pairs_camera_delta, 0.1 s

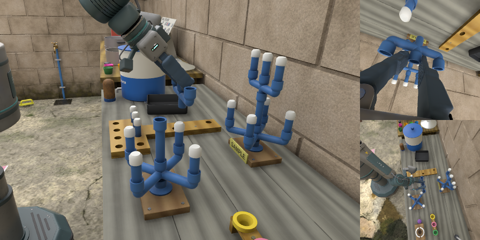R 6 -96 640, 62 59 52, -35 -38 85, 26. Camera 401, 2 -92 -40

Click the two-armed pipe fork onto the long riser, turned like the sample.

position x=-19 y=+3 z=-52 rotation rx=-0.1 ry=+0.0 rz=+0.1 grip=-26
